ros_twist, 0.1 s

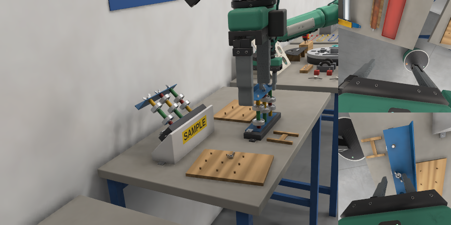R 561 -354 181, 0 0 -100, 99 -12 0, 44. L 393 580 452, 0 0 -100, 0 -100 0, 110. Base. Camera 264 1134 611, 43 -84 -32, -90 -43 -10

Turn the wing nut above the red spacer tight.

right_twist: {linear: {x: -0.082, y: -0.010, z: 0.005}, angular: {x: 0.00, y: 0.00, z: 0.00}}
right_gripper: {position: 0.044}
left_twist: {linear: {x: -0.002, y: -0.005, z: 0.003}, angular: {x: 0.00, y: 0.00, z: 0.00}}
left_gripper: {position: 0.110}
cmd_vel: {linear: {x: 0.000, y: 0.000}, angular: {z: 0.00}}
